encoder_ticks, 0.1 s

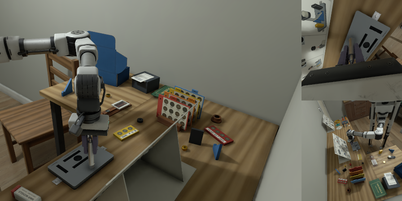R joints -7 95 92 103 86 87 11, 599 -353 90, 0 0 -100, -96 29 0, 17. Torso joints 620. Base. Camera 552 -963 606, 32 82 -48, 95 -31 9
1968,3125,3093,3222,3025,3038,2169,17,620,0,0,2048

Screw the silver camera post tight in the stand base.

1968,3120,3089,3221,3029,3044,2516,0,620,0,0,2048
